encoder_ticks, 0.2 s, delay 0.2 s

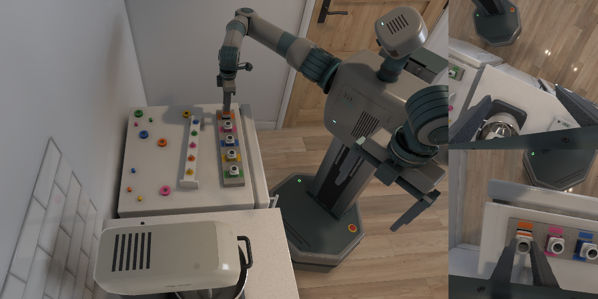R joints 126 98 -118 140 -88 98 -105, 321 -468 949, 0 0 -100, 54 84 0, 27. L joints 146 32 -114 81 -46 106 -135, 538 234 1351, 0 0 -100, 0 100 0, 128. Torso joints 675. Base. Camera 993 278 1940, -41 -45 -79, -77 64 3
3477,3168,707,3636,1051,3168,858,27,3707,2415,749,2971,1522,3256,513,128,675,0,0,2048

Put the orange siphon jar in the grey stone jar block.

3464,3172,695,3638,1030,3152,853,17,3707,2415,749,2971,1522,3256,513,128,675,0,0,2048
